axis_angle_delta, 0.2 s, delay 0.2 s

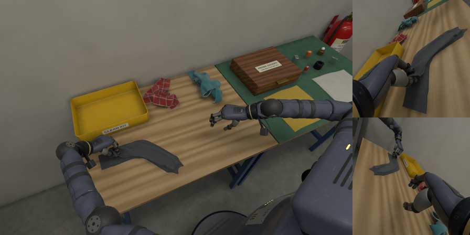R 461 -157 143, 26 27 -93, 65 66 37, 50, tips 15 15 125, 24 79 126, 6 80 125, -10 40 66, -21 39 60. L 659 278 51, -8 -18 -98, -32 94 -15, 0, tips 16 -37 126, 24 -52 126, 9 -51 128, -10 -43 56, -22 -42 51. Base. Camera 159 264 875, 49 -32 -81, -56 -83 -1

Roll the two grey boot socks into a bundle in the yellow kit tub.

right position: 0.0 0.0 0.0; gripper: 5.0; thumb: 0.0 0.0 0.0; index: 0.0 0.0 0.0; middle: 0.0 0.0 0.0; ring: 0.0 0.1 0.0; little: 0.0 -0.1 0.0
left position: 0.8 0.8 1.8; rotation: -0.14 0.57 0.81 17.2; gripper: 0.0; thumb: 0.0 -2.1 -0.7; index: -0.2 0.8 -0.3; middle: -0.3 1.2 -0.6; ring: 0.0 0.0 0.0; little: 0.0 0.0 0.0
base: 0.0 0.0 0.0
